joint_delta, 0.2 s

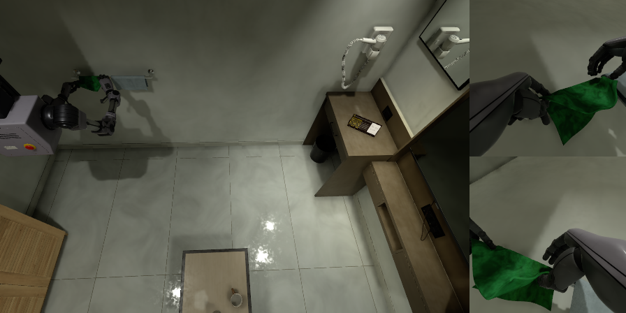R joints 22 4 70 120 -32 -105, 696 -112 1077, 79 49 -36, 37 10 93, 30, tips 15 24 125, 22 69 125, 5 69 126, -13 69 121, -33 70 109. L joints 30 2 50 127 -42 -117, 703 66 1041, 74 -57 -37, -36 13 -92, 0, tips 18 -66 114, 24 -83 129, 5 -30 115, -12 -43 56, -28 -40 50. Torso joints 606. Base. Camera -811 -956 2362, 51 -7 -86, -9 -100 3

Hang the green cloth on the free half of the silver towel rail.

R500500500500500500499t500500500i500501500m500500500r500500500l500500500 Lt495521507i500504500m500500501r500501500l500500500 B500500500
